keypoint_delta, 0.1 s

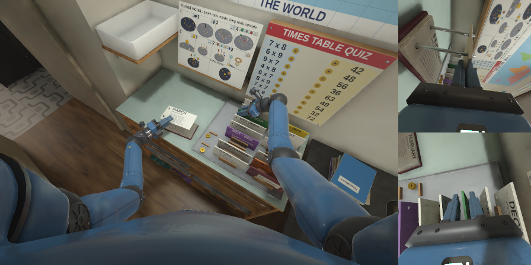R 238 731 587, -54 77 34, 54 0 84, 24. L -156 718 525, 76 -1 65, 0 -100 0, 9. Base. Camera 821, 0 85 52, 100 0 0

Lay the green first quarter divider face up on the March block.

R500499500500501499500501499 L500499500500509500500492500 B500500500
